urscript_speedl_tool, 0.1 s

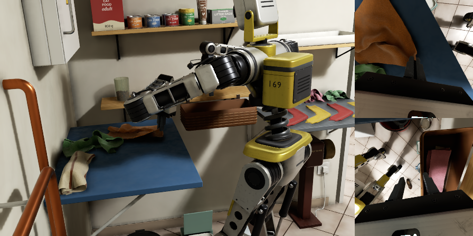R 129 426 1656, 0 100 0, -31 0 95, 48. L -98 522 1457, -16 98 13, 74 21 -64, 3. Base. Camera 588, -2 31 95, 100 5 0

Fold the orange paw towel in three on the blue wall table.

speedl(in_tool([0.000, 0.000, 0.000, 0.00, 0.00, 0.00]), a=5) # right
rq_move(145) # right
speedl(in_tool([0.081, -0.026, 0.006, 0.00, 0.02, 0.15]), a=5) # left
rq_move(243) # left
set_base([0.000, 0.000, 0.19])
